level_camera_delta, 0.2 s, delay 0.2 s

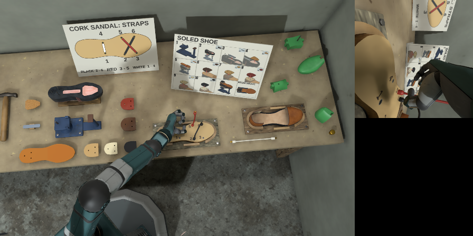R 43 1407 389, 78 60 16, -9 -14 99, 15, tips 17 26 106, 17 68 108, 6 44 74. Base. Camera 1482, 0 96 28, 100 0 0

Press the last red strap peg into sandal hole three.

R454438528520492493499t500501500i500500500m500500500 B500500500
